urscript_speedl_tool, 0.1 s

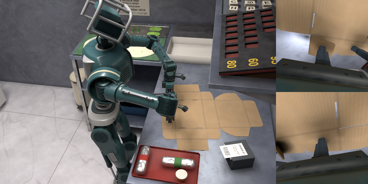R 107 1233 1265, 1 98 17, -5 17 -98, 0. L 117 1204 1428, -2 97 -25, -6 -25 -97, 0. Base. Camera 2128, -4 62 78, 100 6 0

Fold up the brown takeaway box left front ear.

speedl(in_tool([0.000, 0.127, -0.087, -0.21, 0.00, 0.05]), a=5) # right
rq_move(254) # right
speedl(in_tool([0.003, 0.009, 0.092, 0.21, -0.01, 0.00]), a=5) # left
rq_move(253) # left
set_base([0.000, 0.000, 0.00])
